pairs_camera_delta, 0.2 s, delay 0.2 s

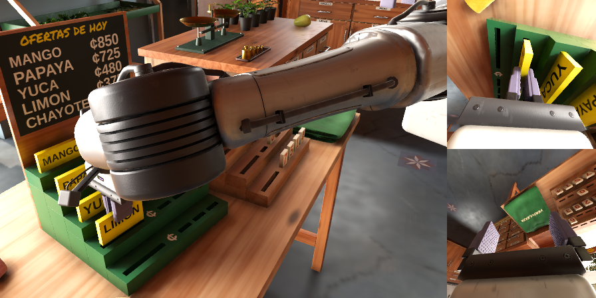R 461 -389 989, -1 87 49, -78 30 -54, 94. L -195 115 709, -1 87 50, -79 -31 53, 9. Camera 573, 1 -87 -49

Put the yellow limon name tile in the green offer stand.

R: position x=+0 y=+0 z=+0 rotation rx=+0.0 ry=+0.1 rz=+0.0 | L: position x=+1 y=+9 z=+5 rotation rx=+0.9 ry=+0.1 rz=-0.2 grip=-9
